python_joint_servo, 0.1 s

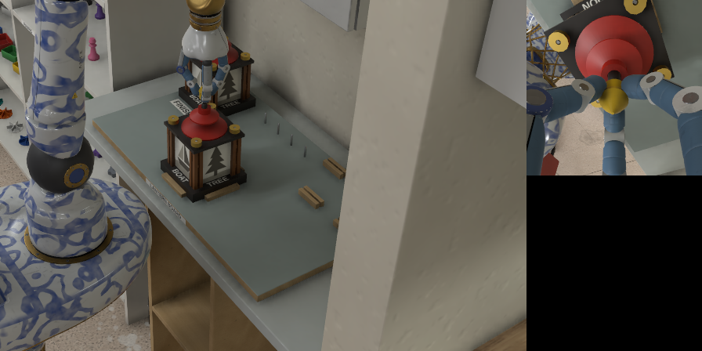R joints -4 1 9 114 0 65 70, 404 81 230, 0 0 -100, 55 -84 0, 15, tips 0 -16 146, 14 7 146, -13 8 146. Torso joints 549. Base. Camera -397 -1144 1173, 49 62 -62, 81 -58 5
arm.servo_j([-0.075, 0.024, 0.157, 1.984, -0.005, 1.131, 1.227])
arm.gripper.move(0.015)
arm.move_thumb(0.000, -0.016, 0.146)
arm.move_index(0.014, 0.007, 0.146)
arm.move_middle(-0.013, 0.008, 0.146)
torso.move(0.549)
base.move(0.000, 0.000, 0.000)

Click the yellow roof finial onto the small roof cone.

arm.servo_j([-0.075, 0.025, 0.157, 1.983, -0.004, 1.132, 1.226])
arm.gripper.move(0.000)
arm.move_thumb(0.000, -0.005, 0.141)
arm.move_index(0.001, 0.001, 0.140)
arm.move_middle(0.000, -0.001, 0.139)
